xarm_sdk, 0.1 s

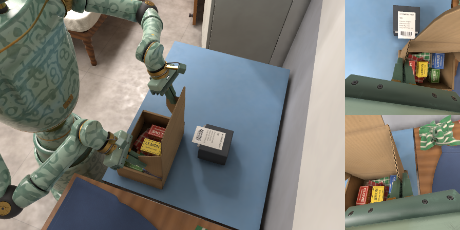R 515 -138 177, 73 12 -67, 16 -99 1, 3. L 529 113 212, 41 -6 -91, -16 -99 0, 3. Base. Camera 751 -496 1063, -20 53 -83, 94 35 0
right.set_servo_cartesian([515.0, -137.7, 176.9, 179.5, -47.9, 9.8])
right.set_gripper_position(21)
left.set_servo_cartesian([528.7, 112.9, 212.3, -179.9, -24.5, -9.2])
left.set_gripper_position(21)
base.move(0.0, 0.0, 0.0)

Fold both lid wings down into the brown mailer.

right.set_servo_cartesian([515.2, -130.6, 175.4, 179.4, -47.7, 4.3])
right.set_gripper_position(36)
left.set_servo_cartesian([528.3, 106.2, 212.9, -179.9, -24.5, -3.7])
left.set_gripper_position(36)
base.move(0.1, 0.0, 0.0)
